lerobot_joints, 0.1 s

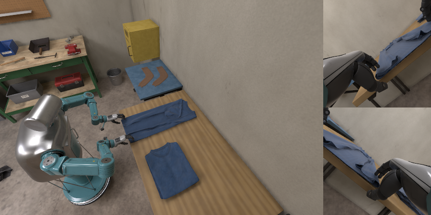R joints 103 30 -125 127 -2 -93 120, 547 -116 815, 57 0 -82, 82 0 57, 52, tips 15 13 124, 21 80 126, 4 80 125. L joints 72 40 -92 129 -16 -89 91, 540 119 816, 57 0 -82, -82 1 -57, 51, tips 15 -14 125, 21 -80 126, 4 -80 125. Torso joints 180. Base. Camera 554 -802 1924, 26 61 -75, 91 -41 -2
{"right_j1.pos": 103.1, "right_j2.pos": 30.2, "right_j3.pos": -125.4, "right_j4.pos": 127.1, "right_j5.pos": -2.5, "right_j6.pos": -93.2, "right_j7.pos": 120.0, "right_grip.pos": 54, "right_thumb_x.pos": 14.7, "right_thumb_y.pos": 13.1, "right_thumb_z.pos": 124.1, "right_index_x.pos": 21.4, "right_index_y.pos": 80.0, "right_index_z.pos": 125.7, "right_middle_x.pos": 4.2, "right_middle_y.pos": 80.5, "right_middle_z.pos": 125.2, "left_j1.pos": 71.6, "left_j2.pos": 39.9, "left_j3.pos": -91.7, "left_j4.pos": 128.8, "left_j5.pos": -15.8, "left_j6.pos": -89.1, "left_j7.pos": 91.3, "left_grip.pos": 54, "left_thumb_x.pos": 15.2, "left_thumb_y.pos": -13.7, "left_thumb_z.pos": 124.7, "left_index_x.pos": 21.4, "left_index_y.pos": -80.1, "left_index_z.pos": 125.6, "left_middle_x.pos": 3.7, "left_middle_y.pos": -80.2, "left_middle_z.pos": 125.2, "t1.pos": 180.0, "forward.pos": 0.0, "left.pos": 0.0, "turn_left.pos": 0.0}

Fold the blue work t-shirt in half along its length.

{"right_j1.pos": 101.5, "right_j2.pos": 29.9, "right_j3.pos": -125.9, "right_j4.pos": 125.9, "right_j5.pos": -3.9, "right_j6.pos": -93.0, "right_j7.pos": 120.5, "right_grip.pos": 54, "right_thumb_x.pos": 14.8, "right_thumb_y.pos": 12.9, "right_thumb_z.pos": 124.1, "right_index_x.pos": 21.3, "right_index_y.pos": 80.5, "right_index_z.pos": 125.7, "right_middle_x.pos": 4.3, "right_middle_y.pos": 80.5, "right_middle_z.pos": 125.2, "left_j1.pos": 70.6, "left_j2.pos": 39.8, "left_j3.pos": -92.3, "left_j4.pos": 127.6, "left_j5.pos": -17.2, "left_j6.pos": -88.2, "left_j7.pos": 92.0, "left_grip.pos": 53, "left_thumb_x.pos": 15.3, "left_thumb_y.pos": -13.5, "left_thumb_z.pos": 124.7, "left_index_x.pos": 21.3, "left_index_y.pos": -80.3, "left_index_z.pos": 125.6, "left_middle_x.pos": 3.7, "left_middle_y.pos": -80.2, "left_middle_z.pos": 125.1, "t1.pos": 180.0, "forward.pos": 0.0, "left.pos": 0.2, "turn_left.pos": 0.0}
